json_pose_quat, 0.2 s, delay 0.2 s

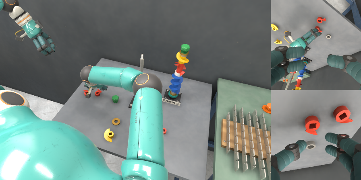R 491 273 56, 41 32 -85, -38 91 16, 31, tips 0 -24 146, 12 23 147, -12 24 147. L 404 419 279, 22 -45 -87, 71 69 -18, 32, tips 0 25 130, 12 -24 131, -12 -24 130. Base. Camera 16 -261 763, 59 36 -72, 55 -84 3
{"right": {"position": [0.491, 0.273, 0.056], "rotation": [0.240, -0.167, 0.948, 0.127], "gripper": 0.031, "thumb": [0.000, -0.024, 0.146], "index": [0.012, 0.023, 0.147], "middle": [-0.012, 0.024, 0.147]}, "left": {"position": [0.404, 0.419, 0.279], "rotation": [0.189, 0.356, 0.898, -0.173], "gripper": 0.032, "thumb": [0.000, 0.025, 0.130], "index": [0.012, -0.024, 0.131], "middle": [-0.012, -0.024, 0.130]}, "base": [0.000, 0.000, 0.000]}

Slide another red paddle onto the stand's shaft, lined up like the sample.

{"right": {"position": [0.491, 0.273, 0.033], "rotation": [0.240, -0.168, 0.948, 0.128], "gripper": 0.030, "middle": [-0.012, 0.023, 0.147]}, "left": {"gripper": 0.033}}
